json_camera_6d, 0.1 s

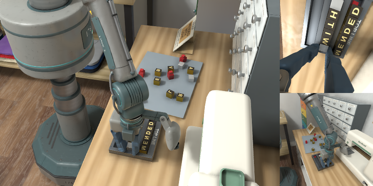R -20 174 948, 2 72 70, 97 16 -19, 23. Camera 1581, -2 -71 -70
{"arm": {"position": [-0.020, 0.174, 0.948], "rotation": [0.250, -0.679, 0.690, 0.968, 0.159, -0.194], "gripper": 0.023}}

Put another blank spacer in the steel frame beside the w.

{"arm": {"position": [-0.020, 0.175, 0.948], "rotation": [0.250, -0.676, 0.693, 0.968, 0.155, -0.198], "gripper": 0.038}}
